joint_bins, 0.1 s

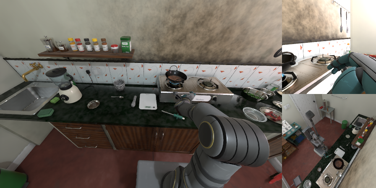R joints 23 7 16 127 48 -38 17, 552 -136 238, 82 0 -57, 21 -93 31, 69, tips 12 -2 104, 18 80 105, 3 81 105. Torso joints 516. Base. Head 3 41. Camera 23 163 697, 75 4 -66, 5 -100 0

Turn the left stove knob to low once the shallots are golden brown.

done
